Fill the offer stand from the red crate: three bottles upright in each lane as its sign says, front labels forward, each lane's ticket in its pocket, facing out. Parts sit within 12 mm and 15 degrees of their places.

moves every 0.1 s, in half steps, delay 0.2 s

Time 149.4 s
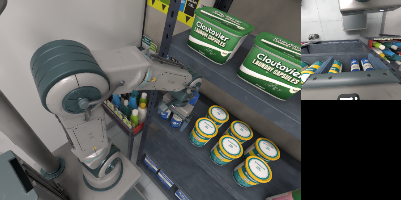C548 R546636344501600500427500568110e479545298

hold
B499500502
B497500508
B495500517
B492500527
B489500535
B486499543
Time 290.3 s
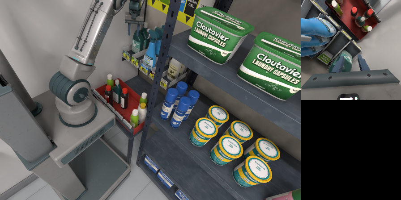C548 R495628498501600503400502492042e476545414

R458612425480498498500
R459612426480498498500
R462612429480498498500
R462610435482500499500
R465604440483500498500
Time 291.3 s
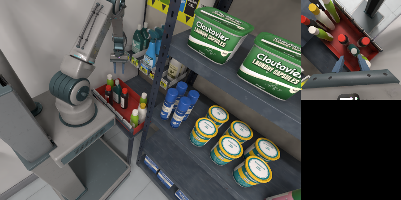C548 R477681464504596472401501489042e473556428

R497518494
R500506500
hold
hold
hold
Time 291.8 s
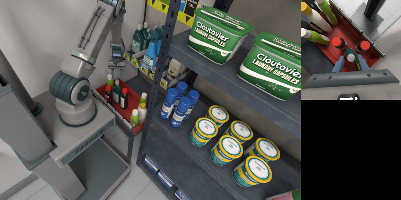C548 R474690460504595468401501489042e473561432

hold
R500512500
R501526499
R501536499
R500538500
R500532500
R500522500
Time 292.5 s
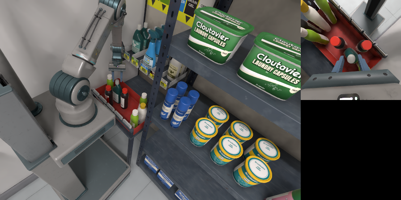C548 R475695460504595468401501489042e473563434

R500510500
hold
hold
R500500500500500500460
R501500499500500500460
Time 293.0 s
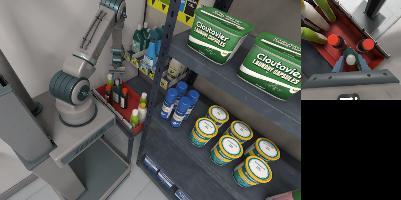C548 R475699460504595468401501489042e474567436

R500500500500500500460
R500500500500500500490
R500500500500500500490
R501500499500500500490
hold
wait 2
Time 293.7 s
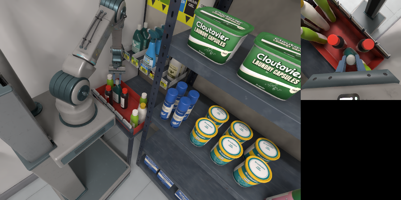C548 R475699460504595468401501489027e473567436

R500500500
hold
hold
R500486500
R500470500
R500442500
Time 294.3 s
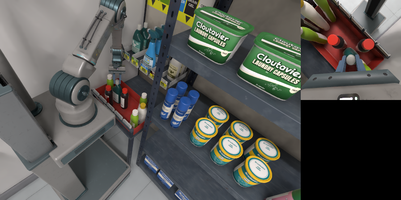C548 R475699460504595468401501489027e473567436

R500418500
R500394500e495432446
R500378500
R500366500
R500362500499502499500
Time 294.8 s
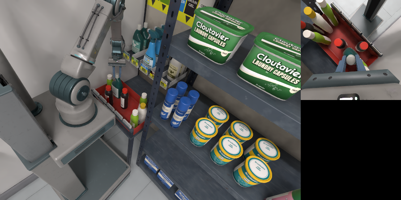C548 R474681460504595468401501489027e473557429

R500366506499518499500
R499374513499538499500
R499382518500560500500
R499388524500576500500
R500394533500588500500
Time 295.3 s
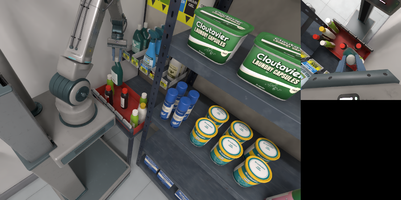C548 R474646462497595468401501512028e468539410

R503402538499596499500
R503410544499602499500
R506416546499606499500
R509424552500608500500
R513432556501608499500
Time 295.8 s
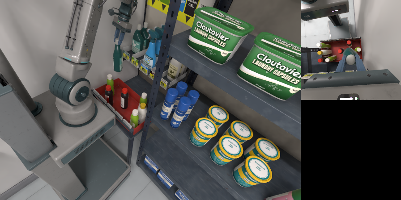C548 R474624470475595479436500577027e466535405

R516440562501608499500
R519448562499608499500
R523458563500608500500
R528466564500608500500
R532476563500608500500
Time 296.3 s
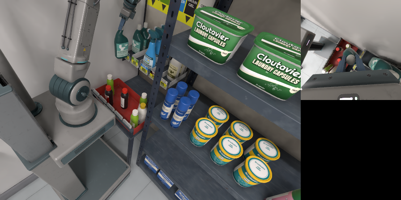C548 R478608485469595508525500597027e463533402

R533486561500604500500
R536494558500598500500
R536500553500588500500
R534506546500574500500
R530512539500556500500
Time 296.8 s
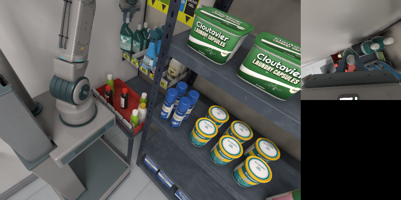C548 R486604501487594530591500541027e459533404

R525518529500532500500
R520518519
R514512508500502500500
hold
hold
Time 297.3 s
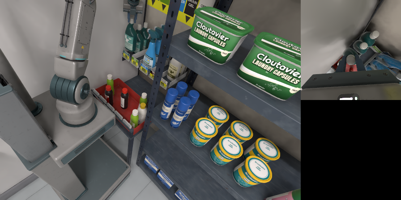C548 R492609509498594533600499509027e457537411

hold
R499496499
hold
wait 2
R501512501
R504528504
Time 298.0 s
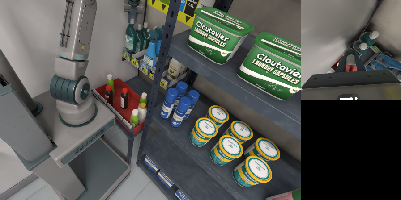C548 R493609509497594533600500509027e458537412

R506542505
R506542505
R503540503
R501534501
R500524500
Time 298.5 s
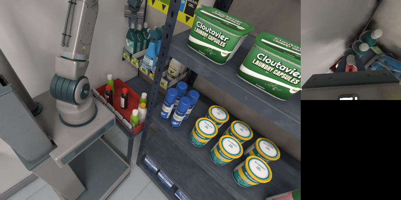C548 R494618510498594533600499509027e459539414

R501516499
hold
R501506499499500499510
hold
hold
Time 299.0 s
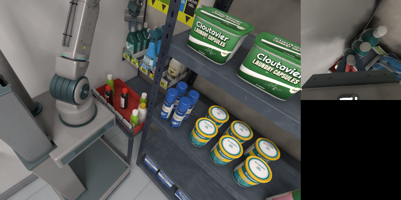C548 R494622511497594534600500509028e460540416

hold
hold
hold
R500486500
R500470500
